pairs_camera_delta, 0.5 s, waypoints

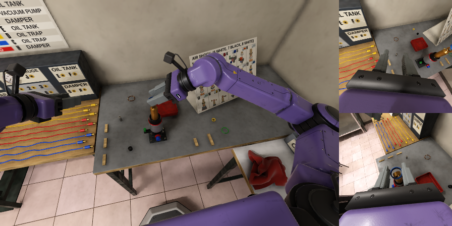R -58 -54 515, -81 31 50, 6 -80 60, 35. L -325 -46 489, 23 -23 94, 95 24 -18, 39. Base. Camera 652, 0 -60 -80

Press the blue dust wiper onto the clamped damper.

R: position x=+0 y=+27 z=+36 rotation rx=-0.5 ry=+0.3 rz=-0.2 grip=-7 | L: position x=+1 y=+0 z=+0 rotation rx=+0.0 ry=-0.1 rz=-0.3
